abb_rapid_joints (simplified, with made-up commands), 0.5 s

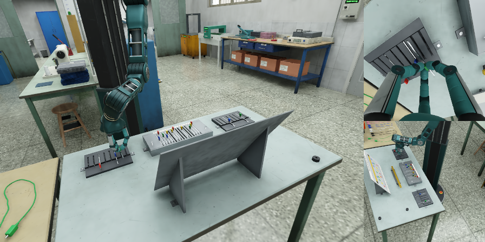R joints 80 16 76 -37 -109 -68, 82 -362 885, 0 0 -100, 95 -31 0, 4, tips 0 -9 151, 11 6 153, -8 4 152. Torso joints 828. Base. Camera 568 -937 1375, -28 83 -48, 96 28 -6
MoveAbsJ [79.8,15.8,75.9,-36.7,-109.0,-68.4], v10, fine, tool0;
g_MoveTo 3.8;
Set_thumb [0.0,-9.3,151.4];
Set_index [10.8,6.2,153.3];
Set_middle [-7.7,4.4,152.2];
Set_torso [828.0];
Set_base [0.0,0.0,0.0];

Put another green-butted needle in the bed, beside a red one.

MoveAbsJ [73.7,11.2,91.1,-31.4,-106.8,-41.9], v200, fine, tool0;
g_MoveTo 0.0;
Set_thumb [0.0,-6.5,150.2];
Set_index [0.7,1.2,148.4];
Set_middle [-2.8,4.0,150.3];
Set_base [0.1,0.0,0.0];
